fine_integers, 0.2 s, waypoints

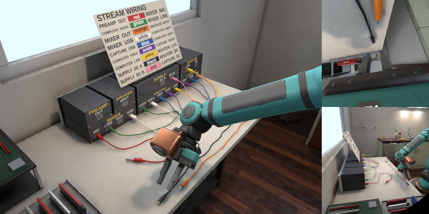R 530 271 63, -9 76 -64, -99 -12 0, 26. Camera 201 656 677, 56 -62 -56, -74 -67 0
53025,27131,6306,-18176,16141,8461,2623

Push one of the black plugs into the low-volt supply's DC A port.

52917,27842,1506,-17936,16364,8352,2623
